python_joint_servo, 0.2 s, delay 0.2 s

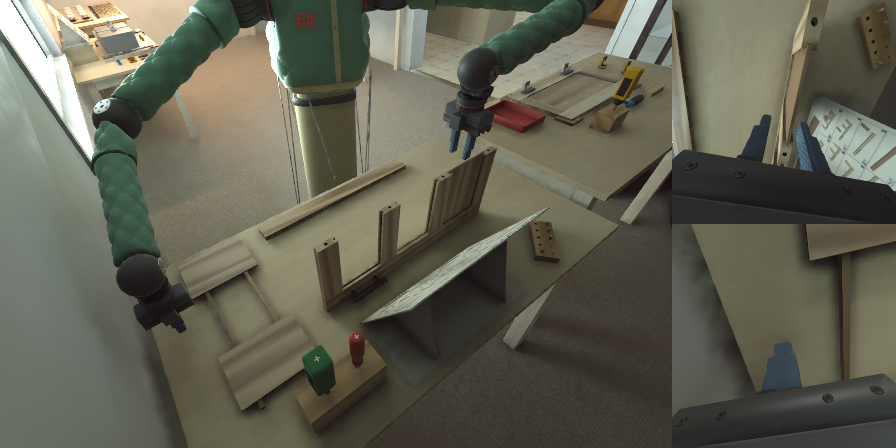R joints 61 43 -76 67 73 -76 -8, 904 -434 47, 0 -1 -100, -52 85 -1, 0. L joints 85 67 -95 123 84 -83 -5, 621 328 285, -1 -1 -100, 88 47 -1, 34. Torso joints 829. Base. Camera 1365 -34 782, -72 2 -69, 9 99 -7
right.servo_j([1.072, 0.759, -1.333, 1.166, 1.277, -1.326, -0.147])
right.gripper.move(0.000)
left.servo_j([1.490, 1.163, -1.655, 2.155, 1.459, -1.453, -0.086])
left.gripper.move(0.034)
torso.move(0.829)
base.move(0.000, 0.000, 0.000)

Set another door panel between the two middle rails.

right.servo_j([1.011, 0.938, -1.340, 1.428, 1.273, -1.306, -0.039])
left.servo_j([1.513, 0.993, -1.644, 2.175, 1.479, -1.487, -0.126])
torso.move(0.834)
base.move(0.000, 0.000, 0.001)
